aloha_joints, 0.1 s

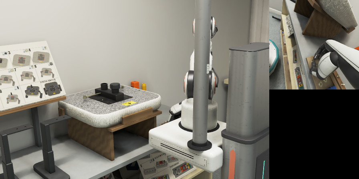R joints 56 48 107 38 58 -162, 422 -299 10, 2 3 -100, 70 71 4, 0, tips 24 50 154, 26 82 156, 9 61 95, -14 57 85, -30 57 77. Torso joints 542. Base. Camera -692 1026 748, 72 -64 -27, -67 -74 -3
[0.983, 0.834, 1.866, 0.672, 1.014, -2.830, 0.00, 0.024, 0.050, 0.154, 0.026, 0.082, 0.156, 0.009, 0.061, 0.095, -0.014, 0.057, 0.085, -0.030, 0.057, 0.077, 0.542, 0.000, 0.000, 0.000]

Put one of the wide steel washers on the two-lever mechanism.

[0.983, 0.815, 1.873, 0.661, 1.022, -2.821, 0.00, 0.025, 0.054, 0.153, 0.026, 0.079, 0.155, 0.009, 0.062, 0.093, -0.014, 0.058, 0.084, -0.030, 0.058, 0.075, 0.542, 0.000, 0.000, 0.000]
